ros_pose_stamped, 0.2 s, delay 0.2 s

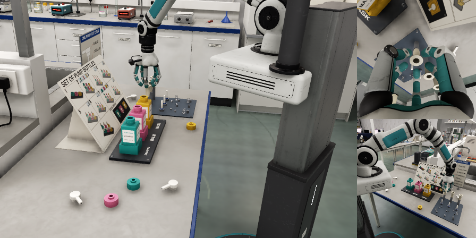R 674 -56 135, 0 0 -100, 57 -82 0, 44, tips 0 -30 147, 28 -9 147, 17 24 147, -18 24 147, -28 -9 147. Base. Camera -357 1007 633, 56 -71 -42, -77 -63 4
pose: {position: {x: 0.6739, y: -0.0560, z: 0.1354}, orientation: {x: 0.955, y: 0.298, z: -0.002, w: 0.001}}
gripper: {position: 0.0438}
thumb: {thumb_x: 0.0000, thumb_y: -0.0298, thumb_z: 0.1470}
index: {index_x: 0.0283, index_y: -0.0087, index_z: 0.1466}
middle: {middle_x: 0.0174, middle_y: 0.0242, middle_z: 0.1467}
ring: {ring_x: -0.0175, ring_y: 0.0244, ring_z: 0.1465}
little: {little_x: -0.0281, little_y: -0.0091, little_z: 0.1466}
base: {forward: 0.0000, left: 0.0000, turn_left: 0.000}

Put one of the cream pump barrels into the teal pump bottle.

pose: {position: {x: 0.6745, y: -0.0555, z: 0.1136}, orientation: {x: 0.955, y: 0.298, z: -0.003, w: 0.001}}
thumb: {thumb_x: 0.0000, thumb_y: -0.0295, thumb_z: 0.1472}
index: {index_x: 0.0286, index_y: -0.0088, index_z: 0.1467}
middle: {middle_x: 0.0174, middle_y: 0.0243, middle_z: 0.1468}
ring: {ring_x: -0.0177, ring_y: 0.0247, ring_z: 0.1466}
little: {little_x: -0.0281, little_y: -0.0095, little_z: 0.1469}
base: {forward: -0.0001, left: 0.0001, turn_left: 0.000}
